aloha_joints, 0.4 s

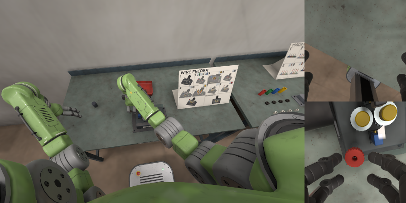R joints -31 11 42 50 133 129 -4, 505 58 126, 0 -1 -100, -98 20 0, 36, tips 18 -26 146, 18 26 147, -18 26 147, -18 -26 147. L joints 34 -20 84 49 118 150 -156, 419 424 221, 0 0 -100, 49 -87 0, 126, tips 18 74 147, 18 -74 147, -18 -74 147, -18 74 147. Torso joints 847. Base. Head -8 58. Camera 102 -8 830, 52 -8 -85, -14 -99 0
[0.590, -0.345, 1.467, 0.860, 2.066, 2.614, -2.727, 1.00, 0.018, 0.074, 0.147, 0.018, -0.074, 0.147, -0.018, -0.074, 0.147, -0.018, 0.074, 0.147, -0.544, 0.194, 0.732, 0.865, 2.328, 2.250, -0.067, 0.29, 0.018, -0.026, 0.146, 0.018, 0.026, 0.147, -0.018, 0.026, 0.147, -0.018, -0.026, 0.147, 0.847, 0.000, 0.000, 0.000, -0.141, 1.012]

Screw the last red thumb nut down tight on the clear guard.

[0.590, -0.346, 1.467, 0.861, 2.066, 2.614, -2.726, 1.00, 0.018, 0.074, 0.147, 0.018, -0.074, 0.147, -0.018, -0.074, 0.147, -0.018, 0.074, 0.147, -0.553, 0.124, 0.837, 0.825, 2.333, 2.240, -0.622, 0.28, 0.018, -0.026, 0.146, 0.018, 0.027, 0.147, -0.018, 0.025, 0.147, -0.018, -0.025, 0.147, 0.848, 0.000, 0.000, 0.000, -0.143, 1.009]
